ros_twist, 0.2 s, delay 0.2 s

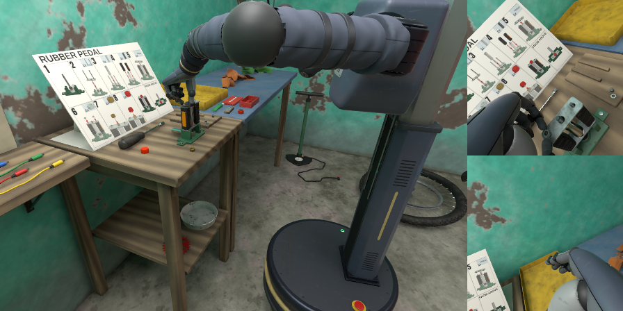R 511 -286 1090, 65 50 -57, 64 -76 7, 96, tips 15 -12 123, 21 106 124, 4 106 125, -13 107 122, -28 104 102. L 578 103 919, 0 0 -100, -87 50 0, 6, tips 18 -31 107, 19 -59 108, 7 -45 63, -10 -43 56, -22 -42 51. Base. Camera 271 870 1190, 16 -86 -48, -98 -20 3

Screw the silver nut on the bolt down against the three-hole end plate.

right_twist: {linear: {x: 0.000, y: 0.000, z: 0.000}, angular: {x: 0.00, y: 0.00, z: 0.00}}
right_gripper: {position: 0.096}
right_thumb: {thumb_x: 0.000, thumb_y: 0.000, thumb_z: 0.000}
right_index: {index_x: 0.000, index_y: 0.000, index_z: 0.000}
right_middle: {middle_x: 0.000, middle_y: 0.000, middle_z: 0.000}
right_ring: {ring_x: 0.000, ring_y: 0.000, ring_z: 0.000}
right_little: {little_x: 0.000, little_y: 0.000, little_z: 0.000}
left_twist: {linear: {x: -0.007, y: 0.006, z: 0.000}, angular: {x: -0.01, y: -0.01, z: 1.82}}
left_gripper: {position: 0.006}
left_thumb: {thumb_x: 0.000, thumb_y: 0.000, thumb_z: 0.000}
left_index: {index_x: -0.003, index_y: -0.006, index_z: 0.000}
left_middle: {middle_x: 0.000, middle_y: 0.002, middle_z: 0.018}
left_ring: {ring_x: 0.000, ring_y: 0.006, ring_z: 0.023}
left_little: {little_x: 0.004, little_y: 0.006, little_z: 0.018}
cmd_vel: {linear: {x: 0.000, y: 0.000}, angular: {z: 0.00}}
